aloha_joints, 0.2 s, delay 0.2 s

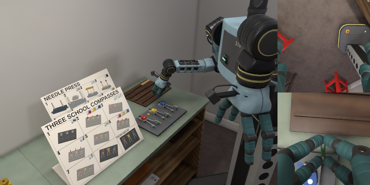R joints -30 22 15 124 10 -81 136, 334 -414 76, 27 -27 -92, -71 -71 0, 0, tips 19 -7 130, 19 6 130, -19 7 131, -19 -9 131. L joints 20 120 -6 105 -59 97 -80, 352 448 468, 0 0 -100, 0 -100 0, 112, tips 19 66 131, 19 -66 131, -19 -66 131, -19 66 131. Torso joints 793. Base. Camera 622 794 814, -12 -85 -51, -98 17 -5
[0.344, 2.091, -0.104, 1.828, -1.022, 1.697, -1.398, 1.00, 0.019, 0.066, 0.131, 0.019, -0.066, 0.131, -0.019, -0.066, 0.131, -0.019, 0.066, 0.131, -0.522, 0.390, 0.253, 2.159, 0.177, -1.411, 2.381, 0.00, 0.019, -0.007, 0.130, 0.019, 0.006, 0.130, -0.019, 0.007, 0.131, -0.019, -0.009, 0.131, 0.793, 0.000, 0.000, 0.000]

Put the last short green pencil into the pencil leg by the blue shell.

[0.346, 2.091, -0.105, 1.829, -1.022, 1.696, -1.398, 1.00, 0.019, 0.066, 0.131, 0.019, -0.066, 0.131, -0.019, -0.066, 0.131, -0.019, 0.066, 0.131, -0.809, 0.248, 0.063, 2.408, -0.088, -1.349, 2.498, 0.00, 0.019, -0.005, 0.129, 0.019, 0.002, 0.128, -0.019, 0.001, 0.129, -0.019, -0.002, 0.129, 0.793, 0.000, 0.000, 0.000]
